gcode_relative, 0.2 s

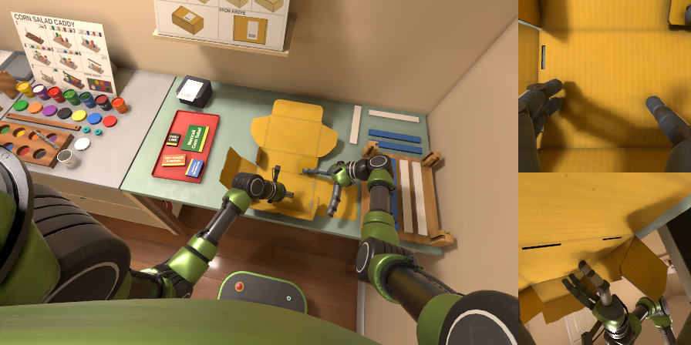R 484 -105 45, -54 65 -54, -83 -50 24, 126, tips 0 -103 127, 12 101 129, -12 101 129. L 478 38 21, 44 0 -90, -9 -100 -4, 99, tips 0 59 145, 12 -57 147, -12 -58 146. Base. Camera 93 13 891, 45 10 -89, 21 -98 0

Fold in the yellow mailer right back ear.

T1 G91 G1 X-1.2 Y-5.0 Z4.7 A0.0 B0.0 C0.0 S125.9
T2 G91 G1 X0.0 Y0.0 Z0.0 A0.0 B0.0 C0.0 S97.6
